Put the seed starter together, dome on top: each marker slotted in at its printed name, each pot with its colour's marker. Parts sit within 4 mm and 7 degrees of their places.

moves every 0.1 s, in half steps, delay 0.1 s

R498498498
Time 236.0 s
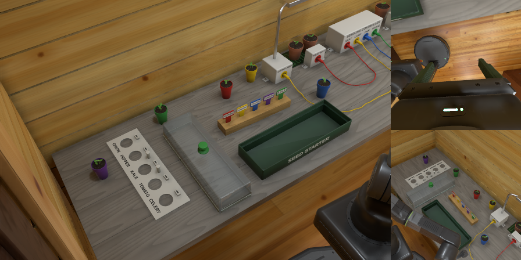C546 R687693478500600500589500545110e632595414

B503504501
B509514505
B517528510
B524540513
B528546515
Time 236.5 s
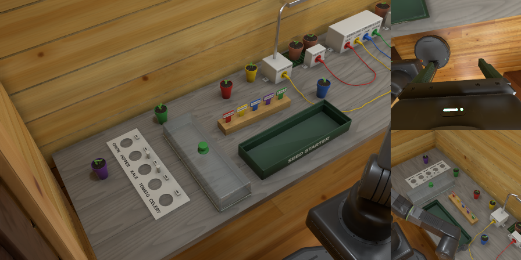C546 R676693480499600500589501546110e625595415

B529547516
B526542514
B520532511
B511518506
hold
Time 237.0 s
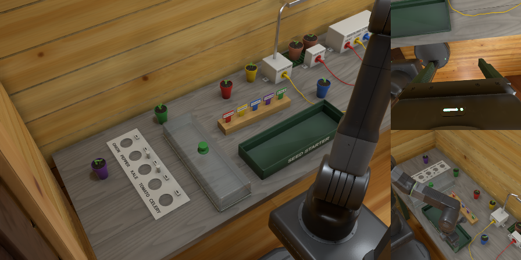C546 R645692485500600500586500551110e597595417

hold
hold
R498500500
hold
hold
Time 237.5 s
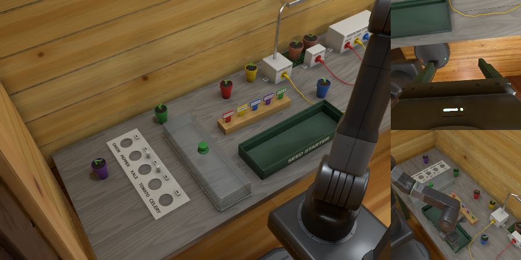C546 R646693485500600500586500551110e595596417

hold
R467506496500508500493
R433516492500514500500
R404520490500520500500
R396524487500524500500
R390526487500524500500
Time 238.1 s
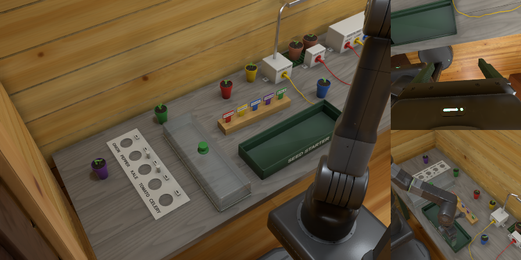C546 R634696484500600500590500543110e591594413

R390526487500524502500
R390526487500524502500
R390526487500524502500
R390526489500524500500
R390526489500526500500
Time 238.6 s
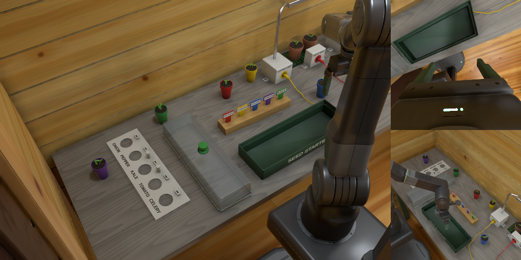C546 R605703480500600500598500521103e584593406

R390526487502526502500
R390526487502524502500
R390526489500524502500
R388528489500524502500
R388526489500524502500
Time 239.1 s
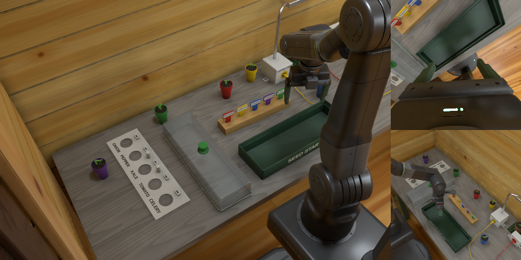C546 R576710477501600500600499498103e579593405

R390526489500524502500
R390526489500526502500
R390526489500526502500
R390526489500524502500
R390528491500524502500
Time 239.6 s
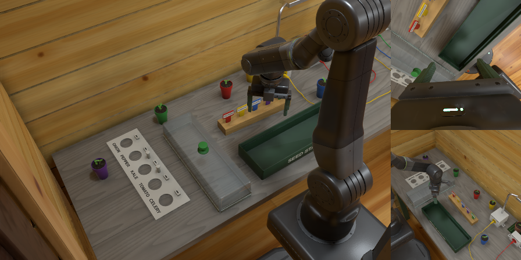C546 R547717474501600500597499475103e570594411

R388526491500524502500
R388526489498524502500
R390526489498524502500
R390526491500526502500
R390526491500526502500
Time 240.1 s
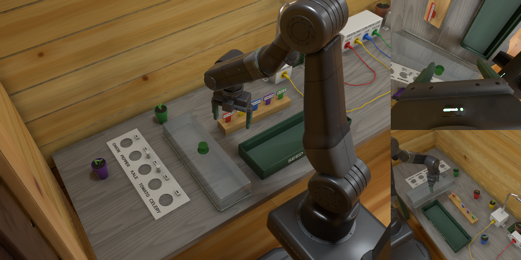C546 R518724471501600500589499454103e553599417

R390526489500524502500
R390526489500524502500
R390526489500524502500
R392526489500524502500
R394528489500524502500
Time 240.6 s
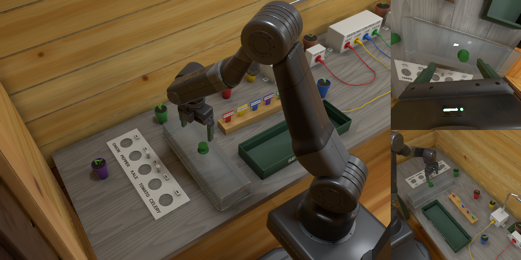C546 R488731468501600500576500435103e534608421

R394530489500524502500
R396534489500524500500
R400542490500524500500
R410552491500520502500
R435554494500514502500
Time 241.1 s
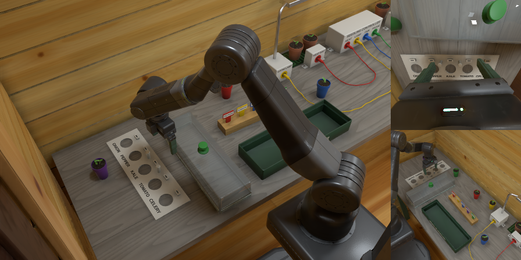C546 R460741464501600500560499420103e515621422

R463550494500508502500
R488530497500504502500
R498510500
hold
hold
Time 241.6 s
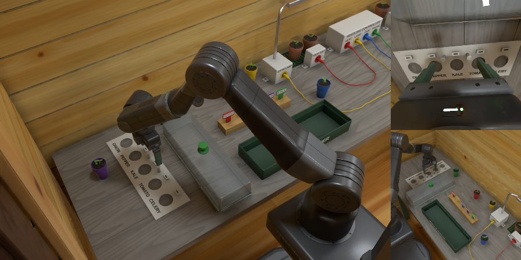C546 R450751463501600500554500416103e506631423

hold
hold
R504496500
R506496499
R506496497
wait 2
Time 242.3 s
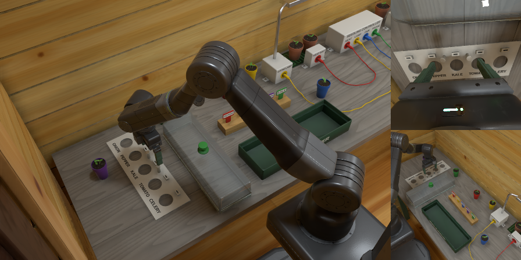C546 R450751463500600500554500416103e506630423

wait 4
R504520502
R504544503
R502558504
R502554502
R502544500500500502500
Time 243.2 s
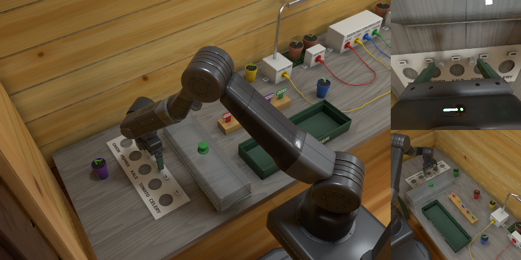C546 R450760464501600500554500416103e503634425

R504532500
R502518500
R502508500
R502502498
R502500498500500500460
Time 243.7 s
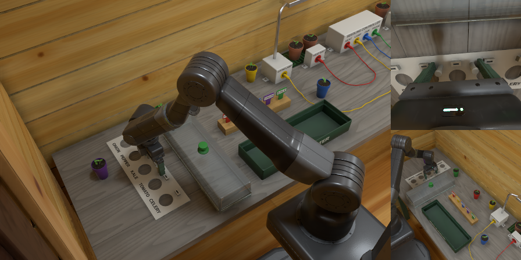C546 R450767464500600500554500416103e500639426

R502500500500500500460
R502500500500500500460
R502500500500500500460
R502500500500500500490
R502500500500500500490
R502500500500500500490
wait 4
R502478500
R502454500
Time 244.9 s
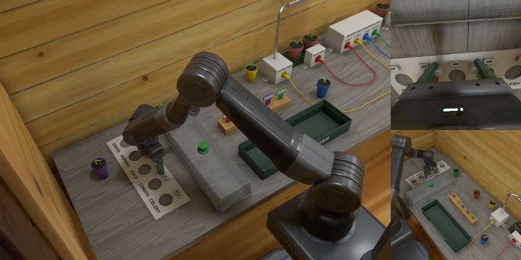C546 R450767464500600500554500416093e500639426

R502430498
R504420498
R504430500
R502450500
R502474500
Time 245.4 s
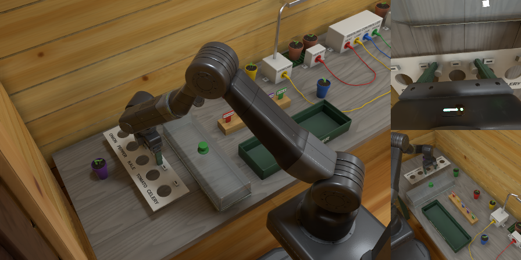C546 R451751464500600500554500416093e506630423

hold
R502496500
hold
R502492500500500502500
R508464501500498502500
R520434502500494502500
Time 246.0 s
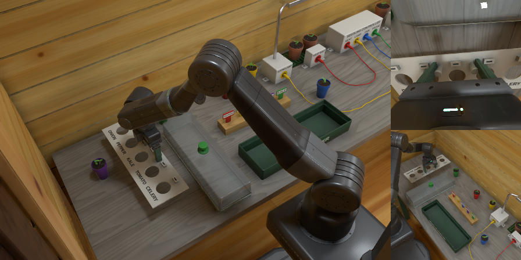C546 R451748464500600500554500416093e508628423

R547420506500486502500
R572426511498476500500
R594444515498470500500
R607464515500466500500
R613482516500462500500
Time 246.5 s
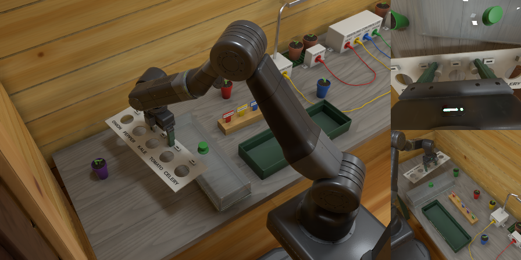C546 R464731466499600500567500426093e522615421

R613492516500462500500
R615500518500462498500
R615500518500462498500
R615502516500462500500
R615502516500462500500
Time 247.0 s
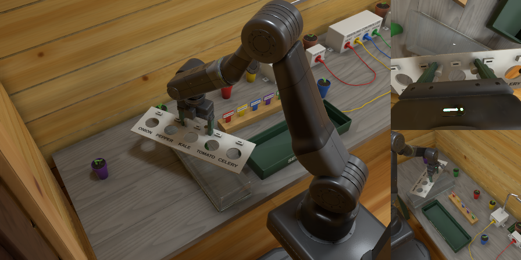C546 R494730471500600500589500454093e538606422

R615500516500462500500
R613500518500464498500
R613502518500464498500
R613502516500462500500
R615502516500462500500
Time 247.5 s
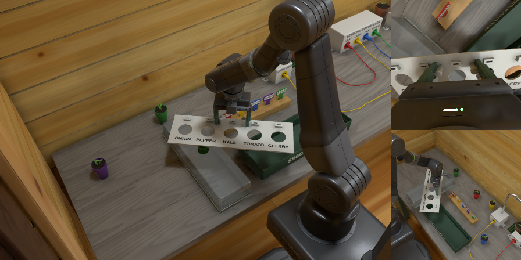C546 R524731476500600500599500488093e552601424

R615500518500462498500
R613502518500462498500
R613504516500462498500
R613510516502462498500
R611520519502464498500
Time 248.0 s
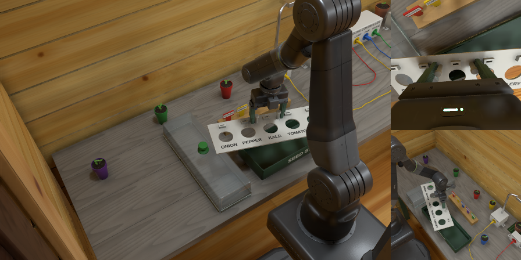C546 R554732481499600500597501524093e565599426

R603538518500466498500
R590552515500470500500
R561560509500480500500
R531556504500490498500
R510536501
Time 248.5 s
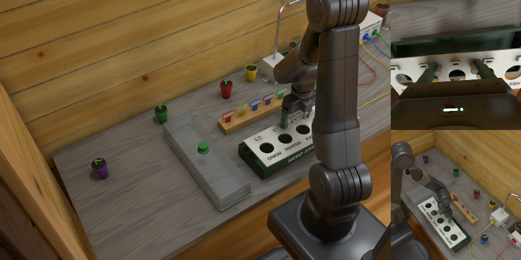C546 R578743485499600500586501551093e572603439

hold
hold
hold
hold
hold
R498498498
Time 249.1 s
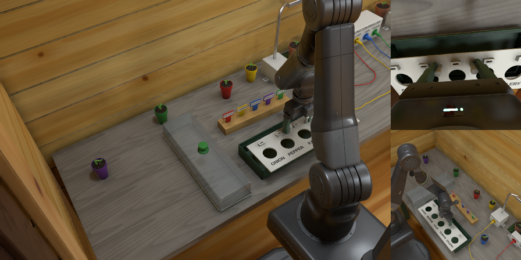C546 R579747486500600500585500552093e572606444

R496498498
hold
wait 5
R488500518
R478506533
R478514533498500498500
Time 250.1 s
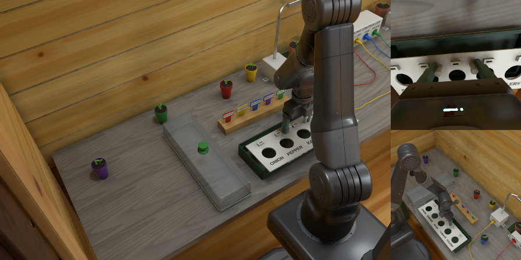C546 R578748487499600500585500552093e571607445

R487518522
R493512511
hold
hold
hold
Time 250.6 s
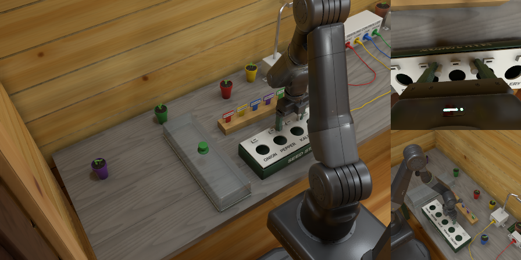C546 R575751493500600500585500552093e568610450

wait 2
R500498498
R500500498
R500502498
R500504498
R500504498
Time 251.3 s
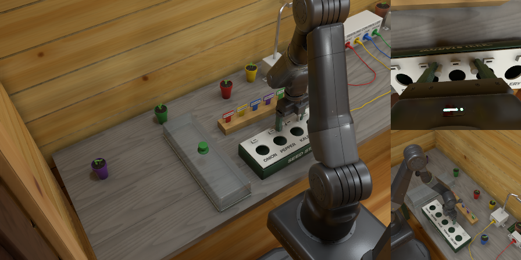C546 R575752493500600500585500552093e568611451

R500506498
R500508498
R502510498
R502510496
R500506496
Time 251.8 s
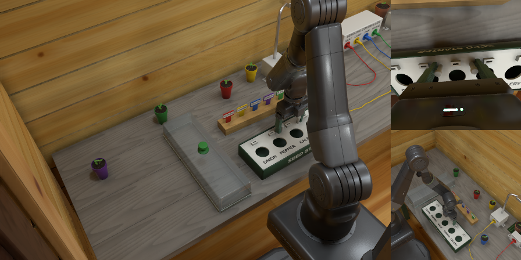C546 R575755493500600500585500552093e568612453

R500502498
R500500498
R500502498
hold
R500498498
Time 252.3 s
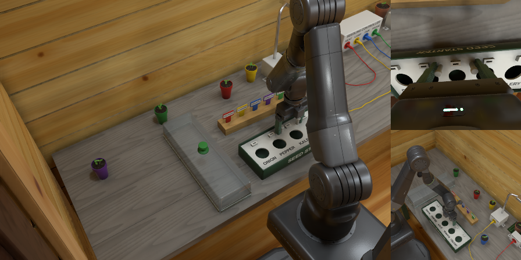C546 R574756493500600500585500552093e567613454

hold
R502498498
hold
hold
hold
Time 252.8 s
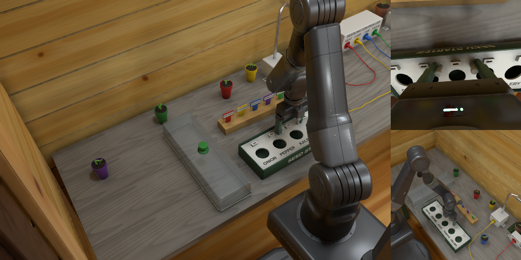C546 R575756493500600500585500552093e567613454

hold
hold
hold
hold
R500498498500500500510
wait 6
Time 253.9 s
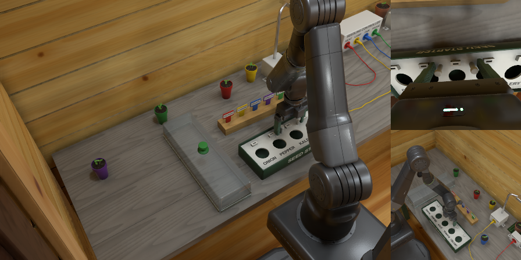C546 R575756493500600500585500552103e567613454

hold
R500472498
R500446500500500500460
R493438511502506500460
R483448526500514500460
R470460550500524500500
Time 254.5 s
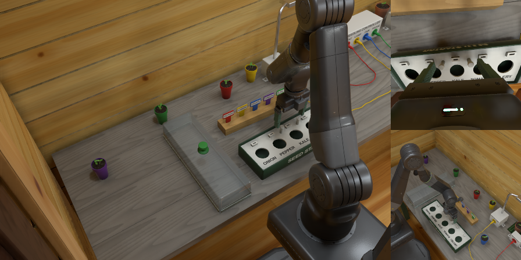C546 R574746494500600500587500549099e569608448

R460468567500532500460
R457472576500536500460
R455474576500538500460
R455474576500538502474
R459474574500536502500
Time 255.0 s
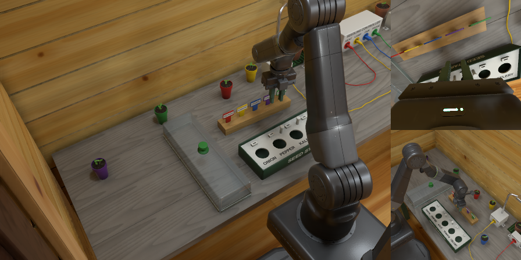C546 R563738513500600500598500521020e565610450

R465478563502530500500
R473484546502522500500
R485490522
hold
hold
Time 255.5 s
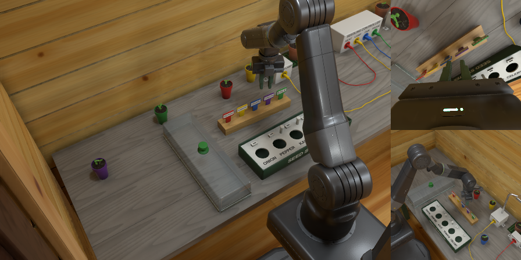C546 R556734525500600500600500501020e562615455

hold
hold
R500498500500502500500
hold
R500498498500500500500
hold
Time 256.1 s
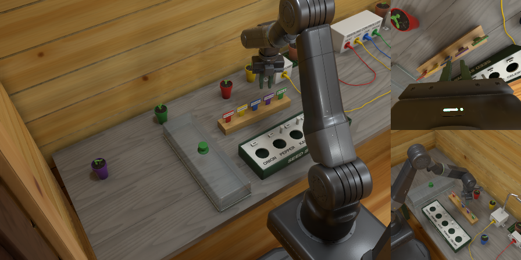C546 R556734526500600500600500500020e562615455

hold
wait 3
R502500500500510500500
R504502500500520500500
R506504501500528500500
R506506501500534500500
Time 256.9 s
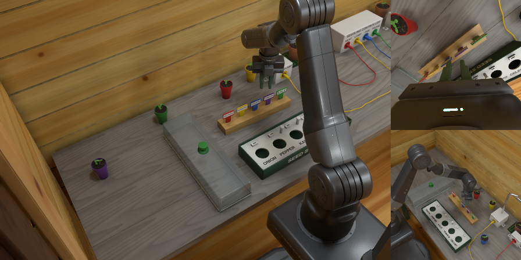C546 R556734526500600500600500491020e562615455

R504506502500536500500
R504506500500536500500
R506504501502536500500
R506506501502536500500
R506506501500536500500
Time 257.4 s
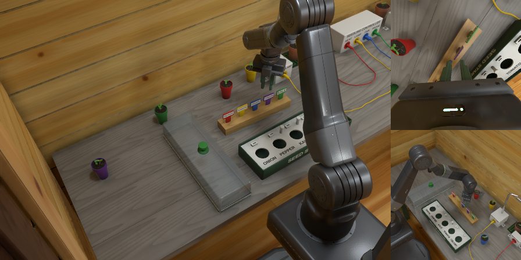C546 R558736527500600500591500459020e562616457

R506506499500534500500
R506506501500534500500
R506506501500536500500
R506508501500536500500
R506508501500536500500
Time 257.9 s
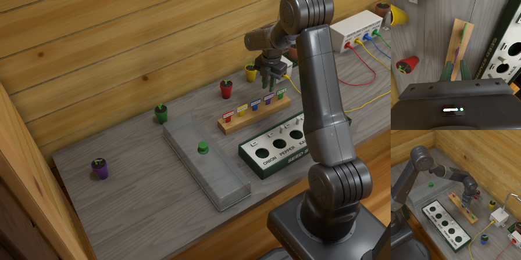C546 R559738527500600500573500432020e563617458

R506510501500536500500
R504510502500534500500
R504512500500528500500
R502512500502520500500
R502508498502510500500
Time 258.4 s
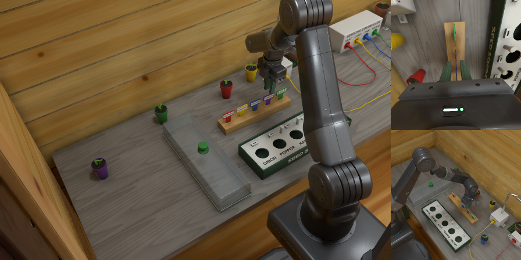C546 R560742528500600500550500413020e563619461

hold
R500498498500500500500
hold
hold
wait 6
R500524498
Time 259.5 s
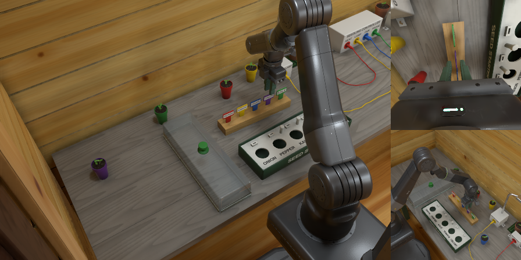C546 R560742528500600500548500412020e563619461

R500546498
R500552498
R500538498
R500520496
R500506498
